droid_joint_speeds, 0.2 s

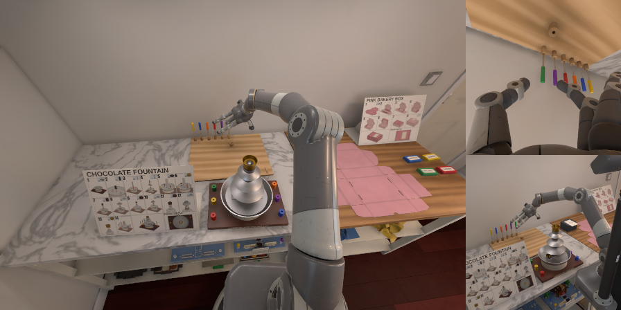R joints 8 50 27 67 -14 37 -125, 883 184 191, 52 35 -78, -55 84 2, 52, tips 0 -39 176, 30 122 159, 0 37 178, -30 125 157. Torso joints 771. Base. Camera 22 160 782, 70 3 -71, 4 -100 0

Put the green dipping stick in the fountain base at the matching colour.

[-0.11, 0.32, 0.00, -0.37, -0.07, 0.02, -0.09, 0.66, 0.000, 0.000, 0.000, 0.000, 0.000, 0.000, 0.000, 0.000, 0.000, 0.000, 0.000, 0.000, 0.000, 0.000, 0.000, 0.00]
